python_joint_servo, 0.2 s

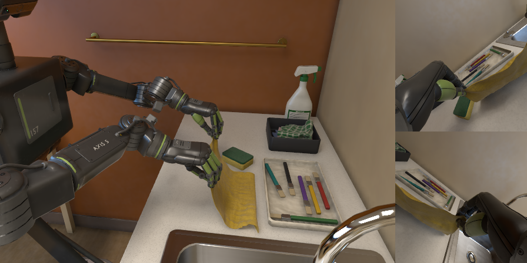R joints 89 38 -92 112 27 -69 82, 581 -91 1046, 43 5 -90, 90 9 43, 0, tips 16 46 121, 22 57 125, 4 55 124, -12 52 122, -27 54 109. L joints 57 37 -52 115 20 -77 53, 575 128 1049, 43 -5 -90, -90 10 -43, 0, tips 11 -42 125, 17 -50 125, 3 -49 126, -12 -47 121, -28 -49 109. Torso joints 439. Base. Camera 635 -685 1483, -12 88 -46, 99 14 0
right.servo_j([1.553, 0.672, -1.612, 1.955, 0.465, -1.200, 1.429])
right.gripper.move(0.000)
right.move_thumb(0.016, 0.046, 0.121)
right.move_index(0.022, 0.057, 0.125)
right.move_middle(0.004, 0.055, 0.124)
right.move_ring(-0.012, 0.052, 0.122)
right.move_little(-0.027, 0.054, 0.109)
left.servo_j([0.988, 0.645, -0.902, 2.010, 0.349, -1.345, 0.922])
left.gripper.move(0.000)
left.move_thumb(0.011, -0.042, 0.125)
left.move_index(0.017, -0.050, 0.125)
left.move_middle(0.003, -0.049, 0.126)
left.move_ring(-0.012, -0.047, 0.121)
left.move_little(-0.028, -0.049, 0.109)
torso.move(0.439)
base.move(0.000, 0.000, 0.000)

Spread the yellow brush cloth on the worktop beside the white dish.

right.servo_j([1.520, 0.684, -1.624, 1.998, 0.410, -1.220, 1.465])
right.move_thumb(0.018, 0.057, 0.116)
right.move_index(0.021, 0.047, 0.121)
right.move_middle(0.004, 0.053, 0.123)
left.servo_j([0.942, 0.664, -0.912, 2.053, 0.305, -1.339, 0.950])
left.move_thumb(0.017, -0.071, 0.114)
left.move_index(0.020, -0.035, 0.119)
left.move_middle(0.004, -0.041, 0.122)
torso.move(0.440)
